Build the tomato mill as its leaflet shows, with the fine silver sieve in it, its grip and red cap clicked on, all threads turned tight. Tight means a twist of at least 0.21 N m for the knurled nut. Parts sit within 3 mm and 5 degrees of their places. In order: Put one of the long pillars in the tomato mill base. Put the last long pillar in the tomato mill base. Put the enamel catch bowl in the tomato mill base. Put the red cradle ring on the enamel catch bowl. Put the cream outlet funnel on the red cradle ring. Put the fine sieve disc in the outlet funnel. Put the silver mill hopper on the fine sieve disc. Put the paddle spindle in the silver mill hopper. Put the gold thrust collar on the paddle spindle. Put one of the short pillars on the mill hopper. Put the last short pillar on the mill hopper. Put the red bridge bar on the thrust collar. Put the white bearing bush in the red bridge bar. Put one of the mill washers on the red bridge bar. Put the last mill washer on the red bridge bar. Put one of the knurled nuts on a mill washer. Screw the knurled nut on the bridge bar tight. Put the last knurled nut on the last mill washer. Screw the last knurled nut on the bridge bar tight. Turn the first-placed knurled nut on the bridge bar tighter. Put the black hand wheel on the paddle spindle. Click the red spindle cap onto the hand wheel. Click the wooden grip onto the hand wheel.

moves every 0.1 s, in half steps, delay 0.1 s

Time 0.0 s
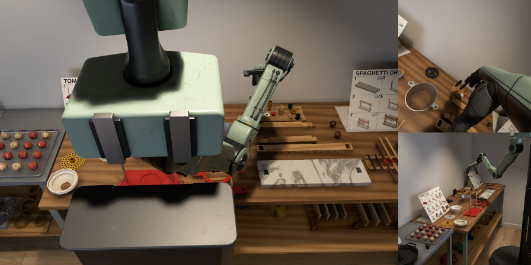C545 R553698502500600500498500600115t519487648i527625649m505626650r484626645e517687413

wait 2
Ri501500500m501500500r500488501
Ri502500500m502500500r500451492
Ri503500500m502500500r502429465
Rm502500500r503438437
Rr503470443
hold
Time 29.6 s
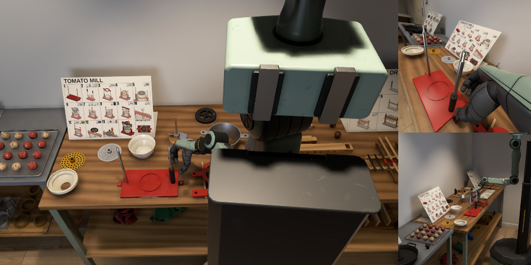C545 R475758465468593482451500587043t519525649i531587650m508587649r486549579e533704368

R565468569499518491500
R566466576501520492500
R568466577501520492500
R568466577500522489500
R567468575500522489500
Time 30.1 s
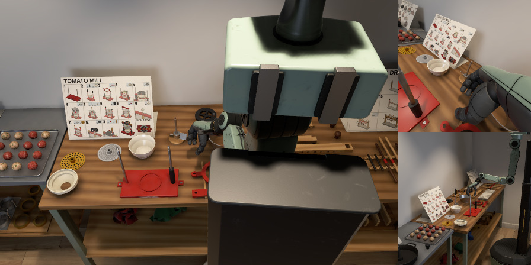C545 R492750483471595487466503594043t519525649i531587650m508587649r486549579e532703378

R567468575500520489500
R566466576501520492500
R566466576501520492500
R568466577500520489500
R566466576500520489500
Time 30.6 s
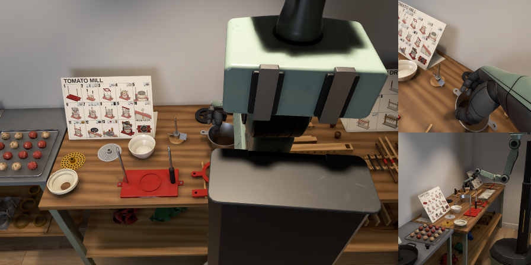C545 R513740506477597492487505599043t519525649i531587650m508587649r486549579e533700399

R567466575502520490500
R567466575502522490500
R566466576501522492500
R566466576501520492500
R566466576502520490500
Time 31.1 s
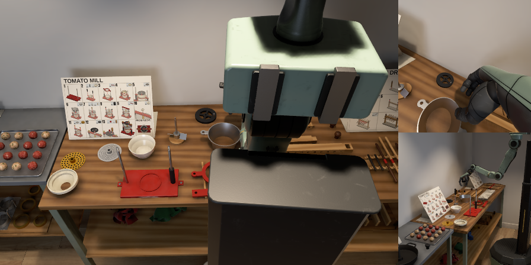C545 R533731527483598496508506600043t519525649i531587650m508587649r486549579e537692418

R566466576502520490500
R567468575502520490500
R564466576502520490500
R564466576502522490500
R566466576502522490500
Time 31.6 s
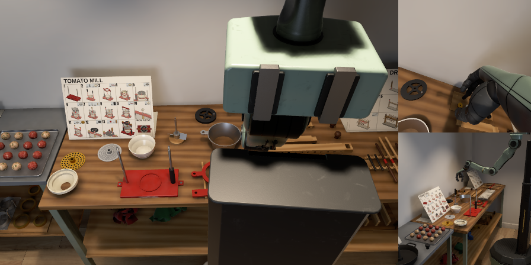C545 R552721548491600498527504596043t519525649i531587650m508587649r486549579e542678438

R564468576502520490500
R560470570501518492500
R554472563503516493500
R547476556503514493500
R538480545503512493500
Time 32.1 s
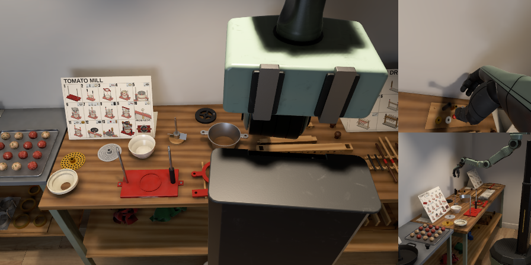C545 R569713567497600499544502590043t519525649i531587650m508587649r486549579e547657456

R525486529502508494500
R508494512
hold
hold
hold
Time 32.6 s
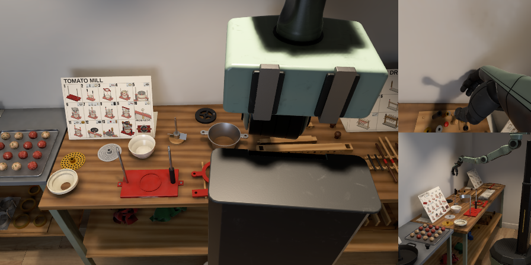C545 R574711573500600500549500587043t519525649i531587650m508587649r486549579e548650459

hold
hold
R500502500
hold
hold
hold
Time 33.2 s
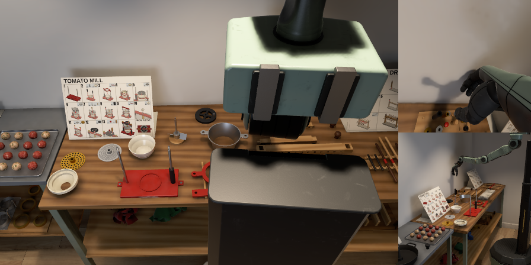C545 R574711573500600500548500587043t519525649i531587650m508587649r486549579e548651459

R500502500
R500512500e499510502
R500524500e499524502
R500534500e500536500
R499542502e500538500
R500550500e499538502
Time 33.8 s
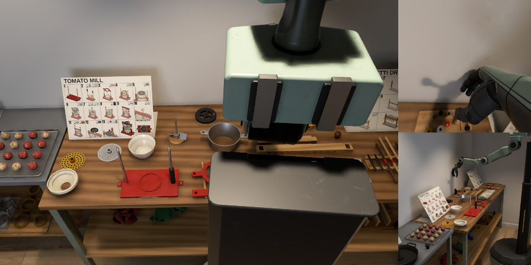C545 R574717573500600500548500588043t519525649i531587650m508587649r486549579e548657459

R500544500e500538500
R500538500e500540500
R500540500e500540500
R500540500e500540500
R500540500e500540500
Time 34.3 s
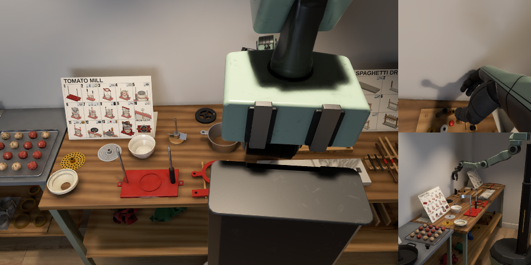C545 R574730573500600500548500588043t519525649i531587650m508587649r486549579e548668460

R500538500e500540500
R500540500e500540500
R500540500e500542500
R500540500e500542500
R500540500e500542500
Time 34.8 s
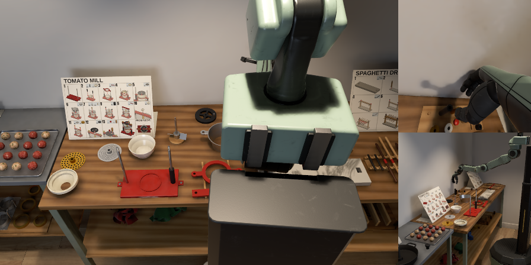C545 R574741573500600500548500588043t519525649i531587650m508587649r486549579e548680460

R498542499e500542500
R498540499e500542500
R500536500e500542500
R501530498e500542500
R501518498e500532500
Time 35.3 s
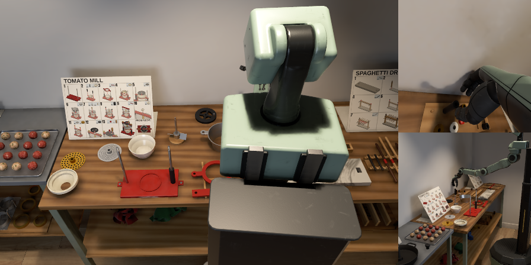C545 R574752573500600500548500588043t519525649i531587650m508587649r486549579e548692459

R500506500e500512500
Re499500502
hold
hold
R500502500
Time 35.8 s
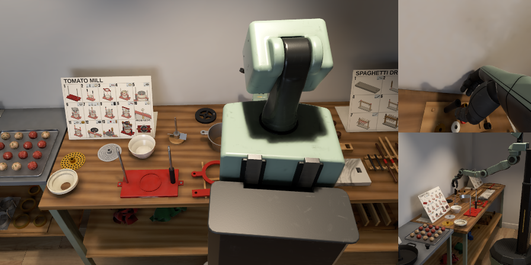C545 R574753573500600500548500587043t519525649i531587650m508587649r486549579e548693459

R500502500500502500500
R500502500
R497500501
hold
R500500500
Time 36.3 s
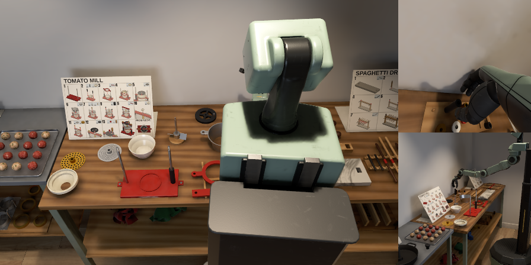C545 R574754573500600500549500587043t519525649i531587650m508587649r486549579e548693460

hold
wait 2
R501516498
R499530497500498500500
R499534497
R500528500
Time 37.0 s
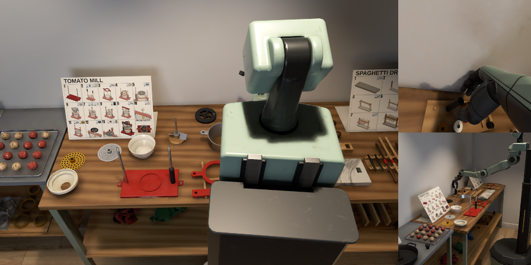C545 R573759572500600500548500588043t519525649i531587650m508587649r486549579e548693460

R500522500
R500516500
R500508500
hold
hold
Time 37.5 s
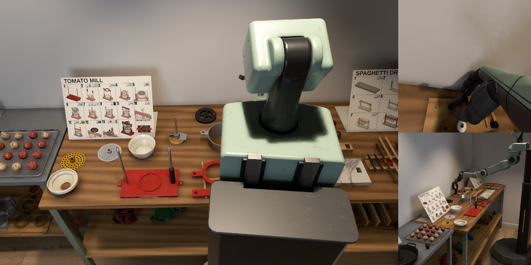C545 R574763572500600500548500587043t519525649i531587650m508587649r486549579e548692460

hold
hold
hold
R500498500
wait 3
Rt500504500i500497500m500497500
Rt500506500i500496500m500496500
Ri500496500m500496500
